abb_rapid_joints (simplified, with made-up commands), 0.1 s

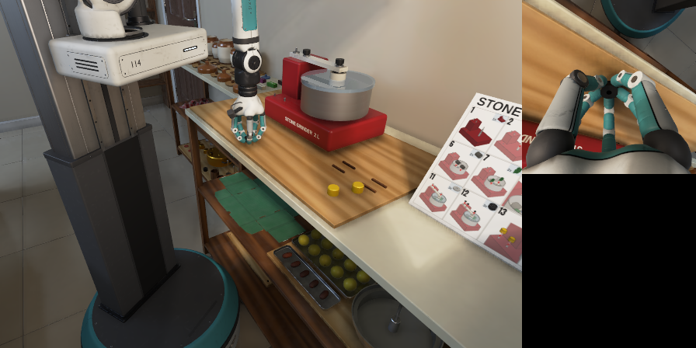R joints -60 49 129 -4 2 -62, 235 302 869, 0 0 -100, -59 81 0, 22, tips 0 -19 146, 18 -6 146, 11 16 146, -11 15 146, -18 -5 146. Torso joints 854. Base. Camera 755 -560 1347, -41 75 -53, 88 48 0
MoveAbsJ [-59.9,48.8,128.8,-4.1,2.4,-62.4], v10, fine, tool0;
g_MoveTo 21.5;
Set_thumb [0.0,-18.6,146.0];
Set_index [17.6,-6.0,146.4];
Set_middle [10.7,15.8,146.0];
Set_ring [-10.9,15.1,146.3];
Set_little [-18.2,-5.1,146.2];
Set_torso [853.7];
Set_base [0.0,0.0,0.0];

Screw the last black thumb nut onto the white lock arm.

MoveAbsJ [-59.9,48.4,129.0,-4.1,2.6,-62.4], v20, fine, tool0;
g_MoveTo 7.0;
Set_thumb [0.0,-3.4,137.6];
Set_index [-4.4,1.1,132.1];
Set_middle [-2.2,-2.7,132.7];
Set_ring [2.6,-3.1,132.9];
Set_little [3.8,0.0,133.2];
